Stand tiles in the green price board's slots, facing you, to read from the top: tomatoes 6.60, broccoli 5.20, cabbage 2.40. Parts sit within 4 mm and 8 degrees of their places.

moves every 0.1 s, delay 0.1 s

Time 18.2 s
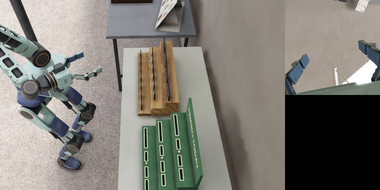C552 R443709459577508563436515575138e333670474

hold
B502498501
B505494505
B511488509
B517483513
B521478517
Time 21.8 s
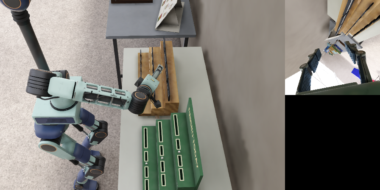C552 R513736464524543587449582474073e409681406

R515518527483479480483e532509503
R514517525484478480500e533507507
R512516525485476480484e532505511
R511516524485476481500e531505512
R511515522486476481485e529505514
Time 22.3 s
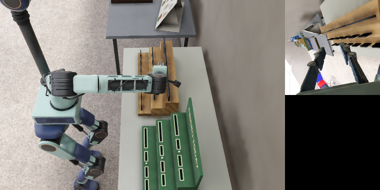C552 R520746478508562578501578438041e428686409

R510513522487475481500e528505516
R509513522487475482491e526505517
R508512522488474482500
R508512521488473482500
R508512520489473482500
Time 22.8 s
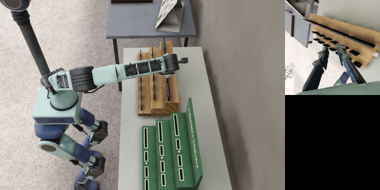C552 R526753490498579562558552437026e443689417

R507512520489473483500
R507511519489472483500
R506511520490471483500
R506512519490473485500
R506512519491474485500
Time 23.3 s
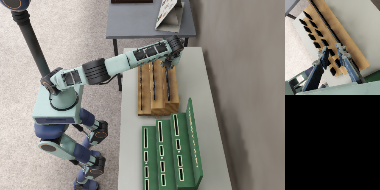C552 R529760501496590542595517473026e454691428

R505513520493478488500
R504514520495484492500
R504513518497493496500e510506510
R503510514499498498500
R501505508
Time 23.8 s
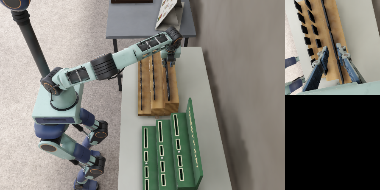C552 R532767511500595532600500501026e461694437

hold
hold
hold
R500506500
R500513501
R500520502500501501500
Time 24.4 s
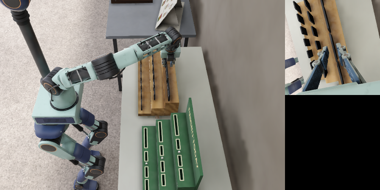C552 R532768512500595532600499502026e462694438

R500523502500501501495
R500522501
R500519500500500500495
R500516500
R500513500500500500482
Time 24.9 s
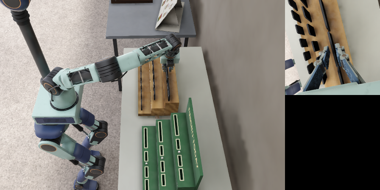C552 R532780513499595532600500501018e464698438

R500508500
R500504500
hold
hold
R500493500
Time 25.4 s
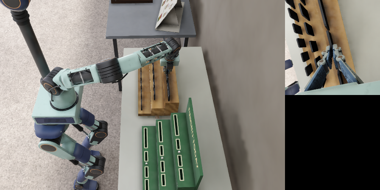C552 R532783513500595532600500501005e465699437

R500484500
R500469500e494492501
R500458499e492489502
R500450496e491486504
R500450493e491487504
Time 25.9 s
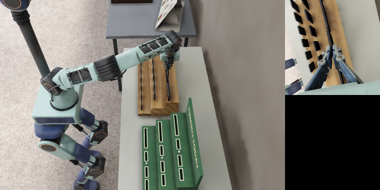C552 R532771513500595532600500501004e463696438

R502453484
R503459474
R504470462
R504483454
R505494449
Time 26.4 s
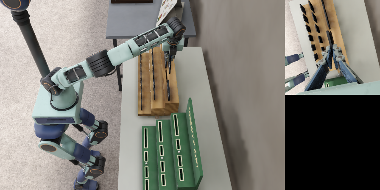C552 R533748502500595532600500501004e457690437

R505502447e493506477
R505507448e495509477
R505508449e495509479
R505508449
R505508449
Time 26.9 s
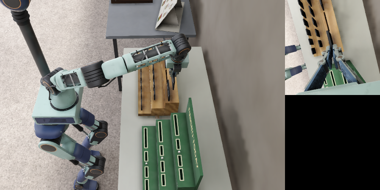C552 R536748473500595533600500501004e453693425

R506509449
R506509447
R505510448
R505511449
R504513454e504517488
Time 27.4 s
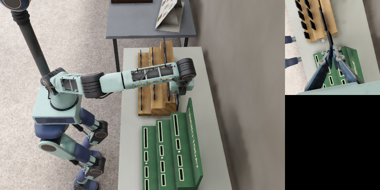C552 R539753444499594533600500501004e452699417

R504514459
R503514472
R502512485
R501507495
hold
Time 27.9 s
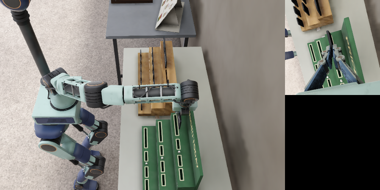C552 R540760426499595533600500501004e454706412

hold
hold
hold
R498505500
R496510500
R496513500
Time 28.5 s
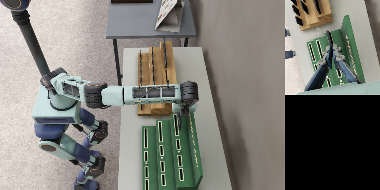C552 R540762426499595532600500501004e454706411

R496514500500499500500
R497514499
R498513499
R500512500
R500511500
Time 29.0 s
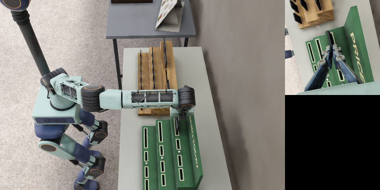C552 R538769426499595532600500502004e451707408

R500511500
R500510500
R500506500
hold
hold
